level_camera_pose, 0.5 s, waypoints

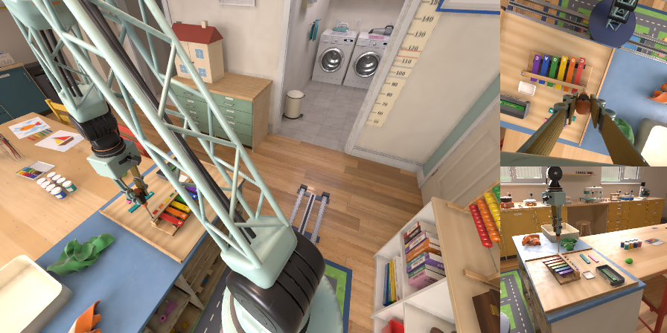R -447 643 502, 0 100 0, -30 0 -95, 31. Camera 1648, 0 69 72, 100 0 0
R388661375500600500470500405031

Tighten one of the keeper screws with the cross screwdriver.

R388661375499600500411500455000
